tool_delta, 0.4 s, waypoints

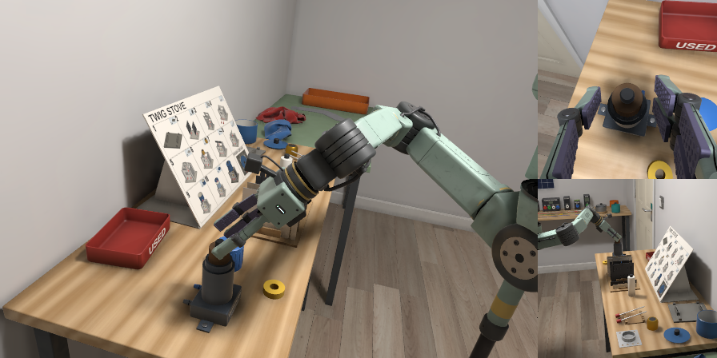R -36 360 536, -69 73 2, 4 1 100, 57. Camera 514, 4 41 91, 100 -10 0

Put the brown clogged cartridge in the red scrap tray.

R496500515500500499474
